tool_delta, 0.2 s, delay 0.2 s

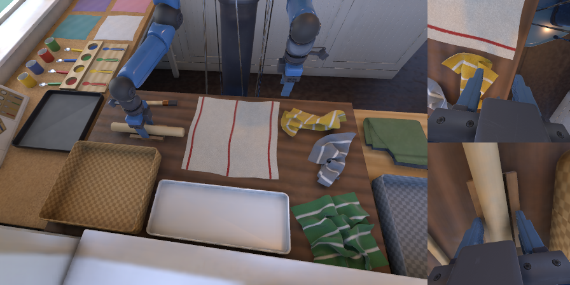R -311 686 456, 0 100 0, -13 0 -99, 54. L 226 588 552, 0 100 0, 12 0 99, 49. Base. Camera 1540, -6 87 49, 100 6 0

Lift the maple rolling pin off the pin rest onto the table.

R500500507500500501500 B500500500
